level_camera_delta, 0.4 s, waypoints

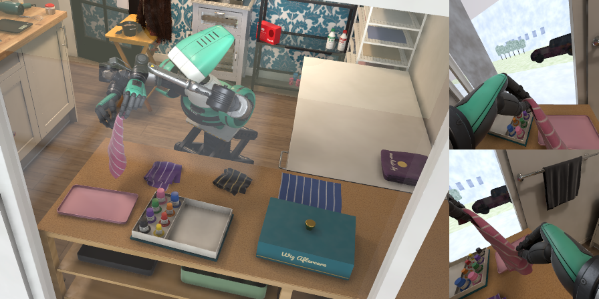R -378 959 1437, 40 60 -69, -81 -12 -57, 0, tips 15 42 125, 25 48 125, 5 46 126, -10 43 56, -22 42 51. L -306 847 1343, -26 83 -50, -26 44 86, 0, tips 15 -39 125, 24 -48 125, 5 -49 126, -10 -43 56, -22 -42 51. Base. Camera 1993, 4 59 81, 100 -7 0

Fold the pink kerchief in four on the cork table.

R495497500501495504500t501516494i497493497m500493496r500500500l500500500 L502502500501502499500t501482494i498508497m500509495r500500500l501501500 B500500500
